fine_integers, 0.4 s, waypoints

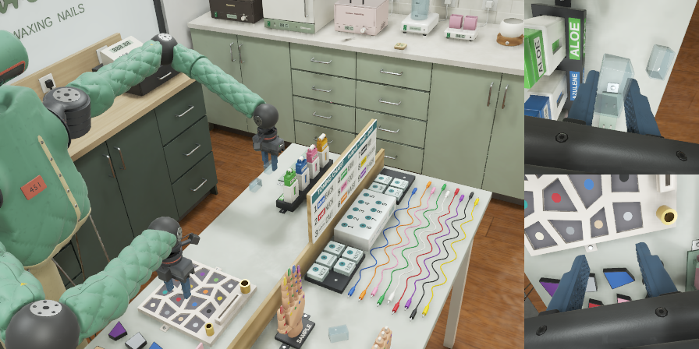R 513 -21 149, 0 0 -100, 98 -21 0, 50. L 569 632 140, 0 0 -100, -94 33 0, 27. Base. Camera 1163 -902 1246, -31 76 -57, 94 32 -9
51343,-2125,14871,24439,19698,-57,5042,56905,63160,14020,18193,-25565,-21,2739,0,0,0

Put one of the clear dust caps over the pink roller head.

51361,-2130,14865,24437,19717,-59,5042,67430,74194,20595,19326,-24787,-66,2295,-7,1,0
